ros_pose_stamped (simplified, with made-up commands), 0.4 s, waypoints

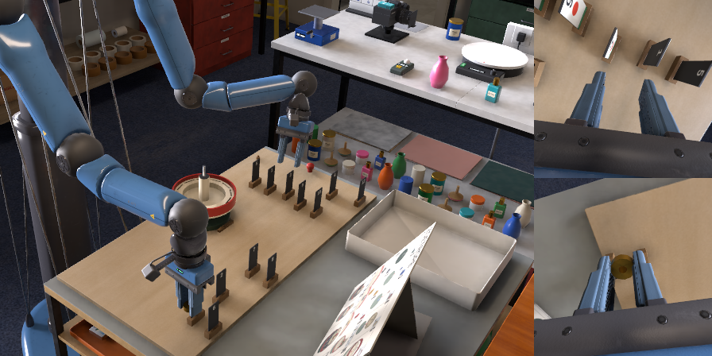R 637 -231 107, 1 -1 -100, -100 7 -1, 25. L 455 391 103, 9 -33 -94, -97 -26 0, 41. Base. Camera 1315 -961 1066, -48 69 -54, 80 60 6
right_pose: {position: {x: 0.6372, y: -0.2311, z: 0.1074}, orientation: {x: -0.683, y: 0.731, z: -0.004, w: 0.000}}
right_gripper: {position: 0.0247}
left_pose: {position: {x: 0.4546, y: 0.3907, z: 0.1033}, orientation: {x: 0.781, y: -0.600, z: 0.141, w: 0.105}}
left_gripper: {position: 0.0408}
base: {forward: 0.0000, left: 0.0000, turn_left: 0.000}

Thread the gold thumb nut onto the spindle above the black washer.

right_pose: {position: {x: 0.6379, y: -0.2310, z: 0.1153}, orientation: {x: -0.683, y: 0.731, z: -0.003, w: -0.001}}
right_gripper: {position: 0.0003}
left_pose: {position: {x: 0.4551, y: 0.3907, z: 0.1031}, orientation: {x: 0.781, y: -0.600, z: 0.140, w: 0.105}}
